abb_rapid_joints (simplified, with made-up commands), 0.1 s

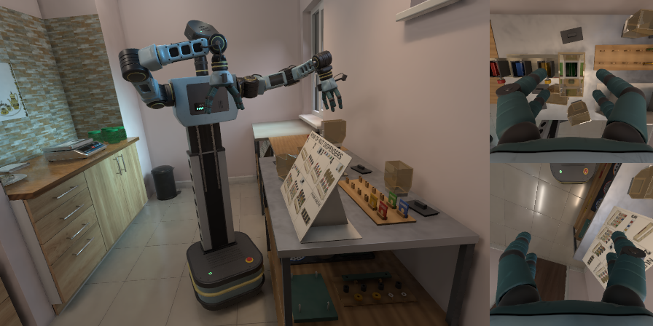R joints 116 20 -91 95 115 -96 -14, 411 -17 403, 0 0 -100, 0 100 0, 112, tips 19 -66 131, 19 66 131, -19 66 131, -19 -66 131. L joints 66 104 -53 110 -95 97 -15, 358 543 342, 9 24 -97, 93 -38 -1, 69, tips 19 43 131, 19 -42 131, -19 -43 131, -19 43 131. Torso joints 753. Base. Camera 1361 -313 494, -89 34 -30, 38 92 -9
T_ROB_R: MoveAbsJ [116.1,20.2,-90.5,94.7,115.2,-96.4,-14.2], v10, fine, tool0;
T_ROB_R: g_MoveTo 111.7;
T_ROB_R: Set_thumb [18.6,-65.9,131.1];
T_ROB_R: Set_index [18.6,65.7,131.2];
T_ROB_R: Set_middle [-18.6,65.7,131.2];
T_ROB_R: Set_ring [-18.6,-65.7,131.2];
T_ROB_L: MoveAbsJ [66.4,103.9,-53.3,110.2,-94.8,97.4,-15.4], v10, fine, tool0;
T_ROB_L: g_MoveTo 69.0;
T_ROB_L: Set_thumb [18.6,42.8,130.5];
T_ROB_L: Set_index [18.6,-42.4,131.0];
T_ROB_L: Set_middle [-18.6,-42.7,131.0];
T_ROB_L: Set_ring [-18.6,42.8,131.1];
Set_torso [753.5];
Set_base [0.0,0.0,0.0];

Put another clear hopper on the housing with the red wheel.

T_ROB_R: MoveAbsJ [115.9,20.3,-90.6,94.3,115.1,-96.4,-14.6], v20, fine, tool0;
T_ROB_L: MoveAbsJ [66.2,103.3,-53.2,110.0,-95.1,97.7,-15.3], v30, fine, tool0;
T_ROB_L: Set_thumb [18.6,42.6,130.5];
T_ROB_L: Set_index [18.6,-43.2,131.0];
T_ROB_L: Set_middle [-18.6,-43.6,131.0];
T_ROB_L: Set_ring [-18.6,43.6,131.0];
Set_base [4.0,-0.5,-0.4];
